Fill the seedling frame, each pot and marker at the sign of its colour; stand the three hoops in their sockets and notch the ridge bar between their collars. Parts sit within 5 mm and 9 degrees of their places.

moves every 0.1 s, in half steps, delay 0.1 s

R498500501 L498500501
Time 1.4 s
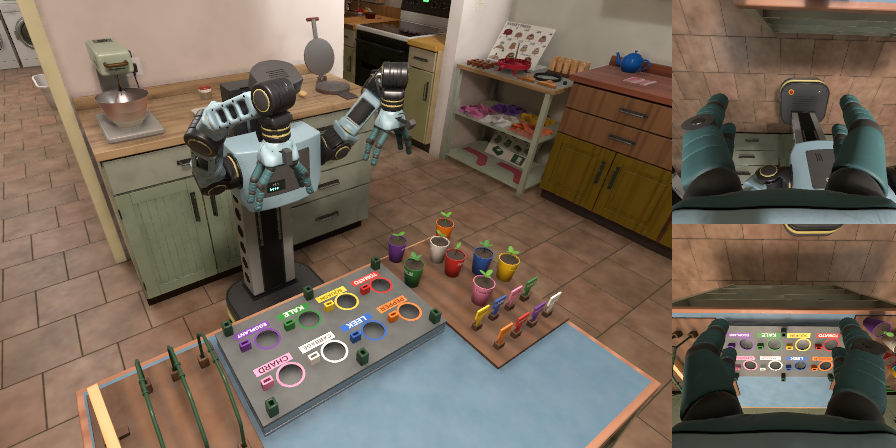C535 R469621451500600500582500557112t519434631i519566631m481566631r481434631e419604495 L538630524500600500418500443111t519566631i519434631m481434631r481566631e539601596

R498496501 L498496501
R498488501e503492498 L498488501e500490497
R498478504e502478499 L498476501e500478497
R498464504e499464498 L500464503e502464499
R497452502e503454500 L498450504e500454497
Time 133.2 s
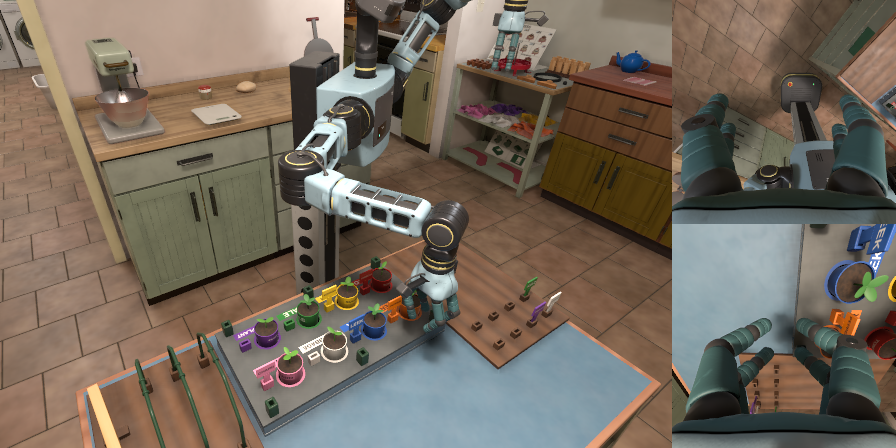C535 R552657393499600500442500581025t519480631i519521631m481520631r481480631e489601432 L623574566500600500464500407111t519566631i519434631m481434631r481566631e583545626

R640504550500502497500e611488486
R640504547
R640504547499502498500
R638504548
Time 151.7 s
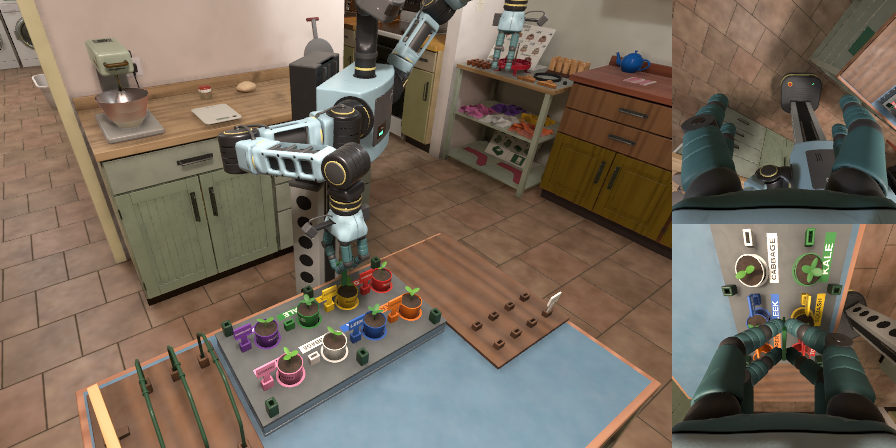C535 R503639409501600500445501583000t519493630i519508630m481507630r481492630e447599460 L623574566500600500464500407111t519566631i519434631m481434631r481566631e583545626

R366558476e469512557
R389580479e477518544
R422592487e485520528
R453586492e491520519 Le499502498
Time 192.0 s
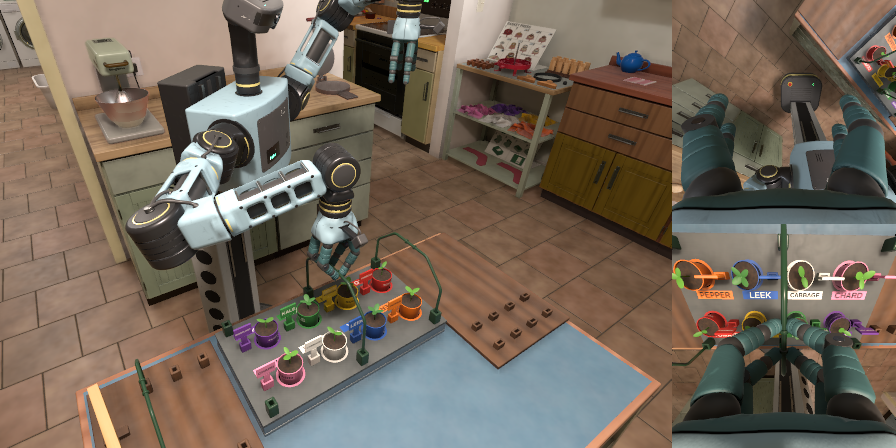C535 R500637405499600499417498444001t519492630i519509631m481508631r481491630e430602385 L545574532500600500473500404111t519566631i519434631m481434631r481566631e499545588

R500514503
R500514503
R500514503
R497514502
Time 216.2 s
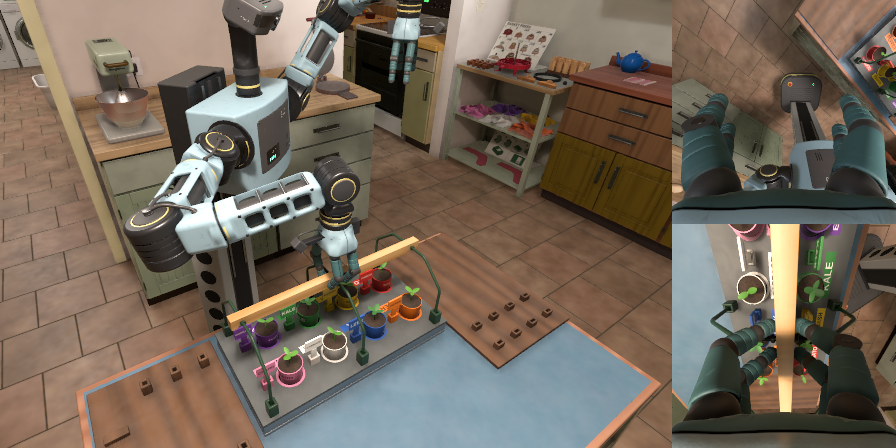C535 R501643405499600502445498583019t518484631i519519631m481519631r481484631e428604385 L545574532500600500473500404111t519566631i519434631m481434631r481566631e499546588

Ri500504500m500504500r500494500
Ri500501500m500501500
R500488503
R500464503
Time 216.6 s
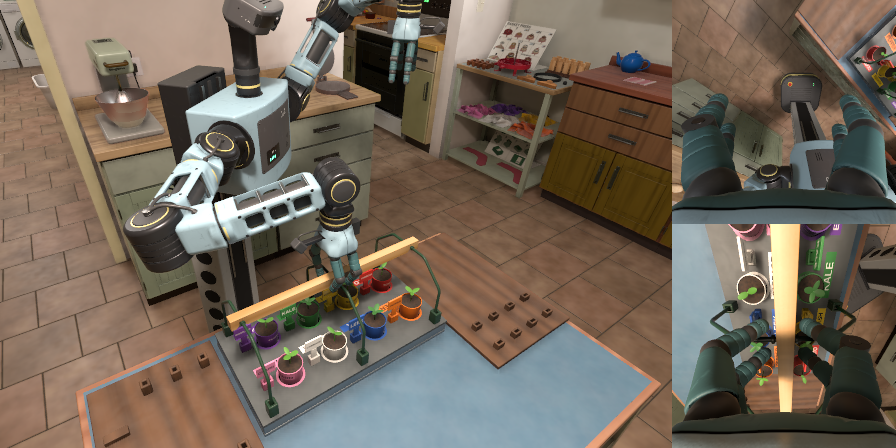C535 R501643405500600502445498583031t518477631i519524631m481524631r481477631e428604385 L545574532500600500473500404111t519566631i519434631m481434631r481566631e499546588

R498432504
R494396509499500498500
R486382522e535484497
R477384536497500500500e527464500 Le501498502
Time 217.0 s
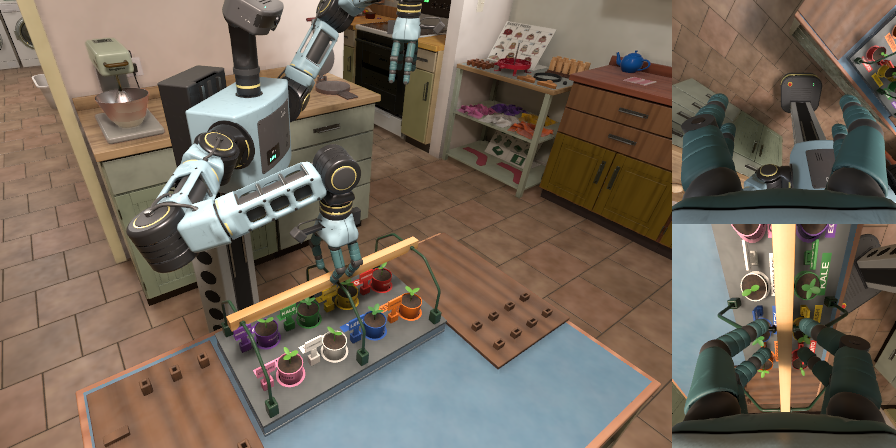C535 R501635405500600502445498583031t518477631i519524631m481524631r481477631e431604385 L545574532500600500473500404111t519566631i519434631m481434631r481566631e499546588

R475408540e516454501 Le503500500
R481442531e508464501
R488472518498500501500
hold
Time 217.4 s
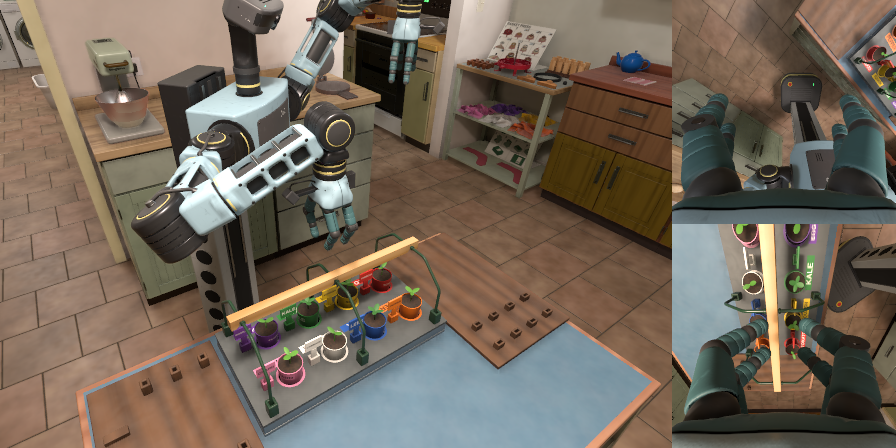C535 R498619410501600501445500583031t518477631i519523631m481524631r481477631e434598385 L545574532500600500473500404111t519566631i519434631m481434631r481566631e500545588

R497498502
hold
hold
hold
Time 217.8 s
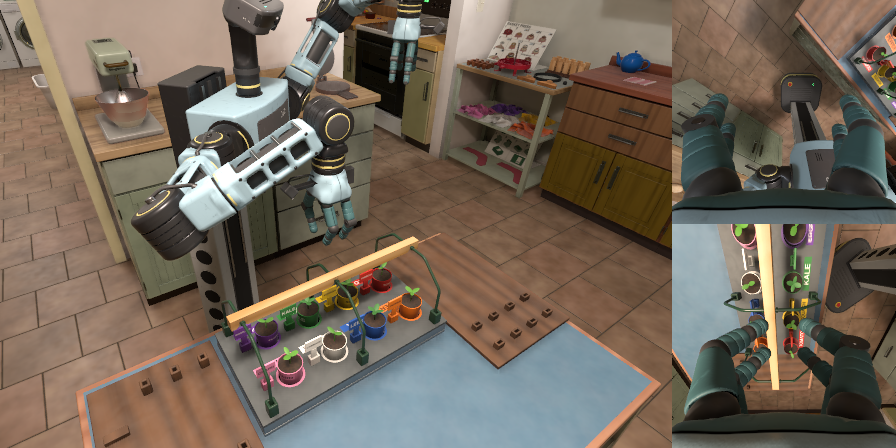C535 R497618411500600500445500583031t518477631i519523631m481524631r481477631e434597385 L545574532500600500473500404111t519566631i519434631m481434631r481566631e500546588

hold
R497498502
hold
hold
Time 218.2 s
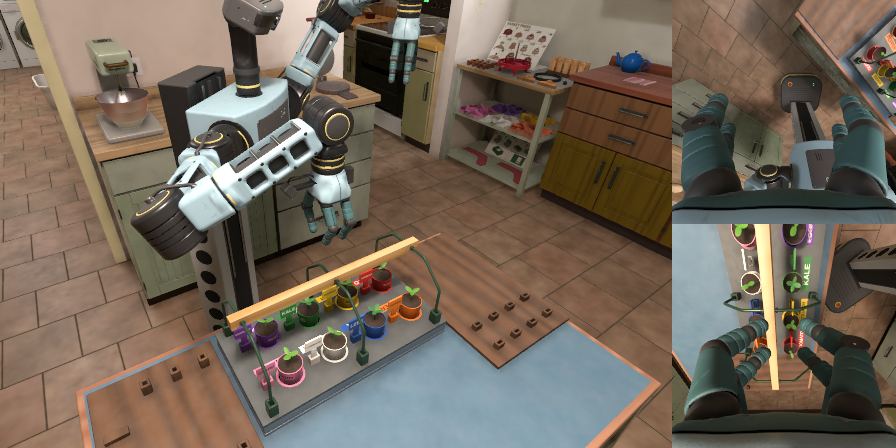C535 R497618411500600500445500583031t518477631i519523631m481524631r481477631e434597385 L545574532500600500473500404111t519566631i519434631m481434631r481566631e500546588

hold
hold
hold
hold
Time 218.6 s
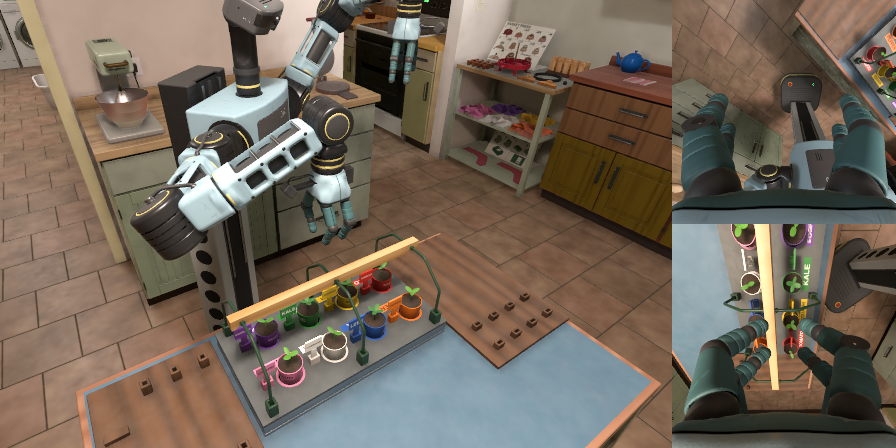C535 R497618411500600500445500583031t518477631i519523631m481524631r481477631e434597385 L545574532500600500473500404111t519566631i519434631m481434631r481566631e500546588

done
